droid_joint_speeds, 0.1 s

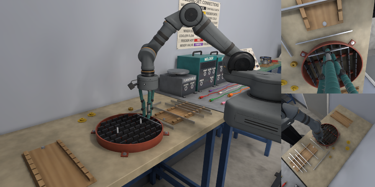R joints 16 -57 41 100 -12 46 89, 504 213 61, 0 0 -100, -87 -50 0, 20. Torso joints 793. Base. Camera -124 810 440, 72 -63 -30, -66 -75 -1

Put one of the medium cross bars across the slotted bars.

[0.25, 0.01, -0.28, 0.24, -0.01, 0.05, -0.28, 0.84, 0.000, 0.000, 0.000, 0.00]
